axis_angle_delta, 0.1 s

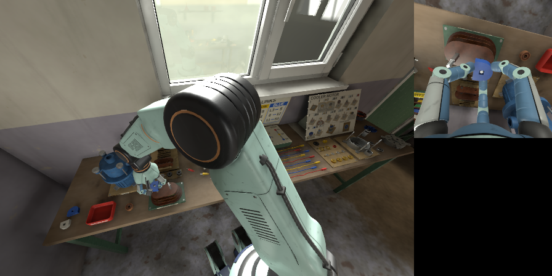R 400 267 848, -1 1 -100, 51 86 0, 32, tips 0 -25 146, 21 12 146, -20 12 146. Base. Head -26 46. Camera 51 175 1428, 63 -30 -72, -44 -90 0

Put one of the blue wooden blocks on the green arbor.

position: 0.0 0.0 -1.6; gripper: 1.7; thumb: 0.0 1.5 -0.6; index: -1.8 -1.1 -0.9; middle: 1.8 -0.9 -0.9
base: 0.0 0.0 0.0
